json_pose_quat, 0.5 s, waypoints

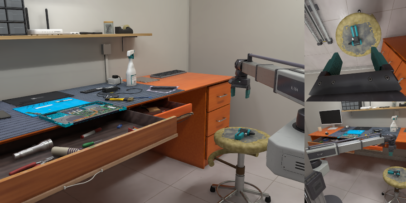R 598 -619 775, 0 0 -100, 100 4 0, 78. Base. Camera -113 971 1147, 65 -72 -24, -75 -67 -2
{"arm": {"position": [0.598, -0.619, 0.775], "rotation": [0.001, -0.693, -0.721, 0.000], "gripper": 0.078}, "base": [0.000, 0.000, 0.000]}

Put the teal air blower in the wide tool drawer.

{"arm": {"position": [0.593, -0.637, 0.774], "rotation": [-0.002, -0.685, -0.728, 0.002]}}
